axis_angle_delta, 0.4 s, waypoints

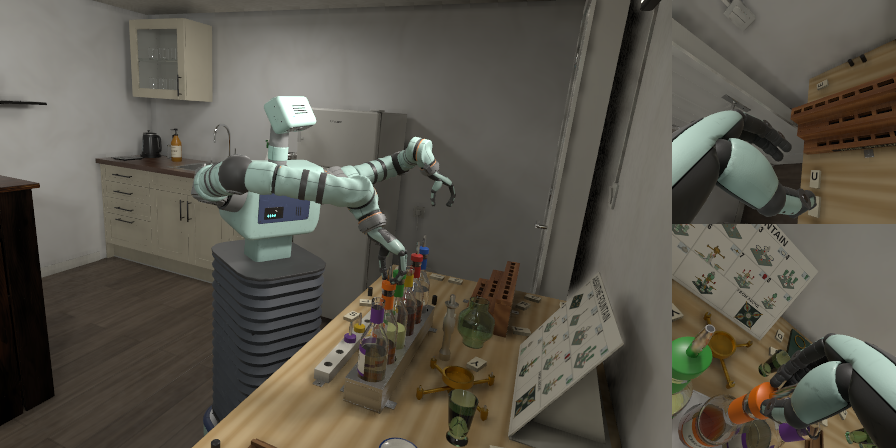R 628 -15 1086, 1 0 -100, 97 26 1, 13, tips 13 26 105, 18 52 105, 4 51 104. L 326 479 1161, 0 0 -100, -37 -93 0, 44, tips 13 -11 105, 18 -68 105, 3 -68 106. Base. Camera 1314 -672 1448, -78 57 -25, 57 82 6

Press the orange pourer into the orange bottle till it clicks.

right position: 0.0 -0.1 0.0; rotation: 0.01 1.00 -0.03 0.5; gripper: 3.5; thumb: -0.1 -0.9 0.0; index: 0.0 0.9 0.0; middle: 0.0 1.8 0.4
left position: 0.3 0.0 0.0; rotation: 0.54 0.83 0.10 0.1; gripper: 4.5; thumb: 0.0 0.0 0.0; index: 0.0 0.0 0.0; middle: 0.0 0.0 0.0
base: 0.0 0.0 0.0
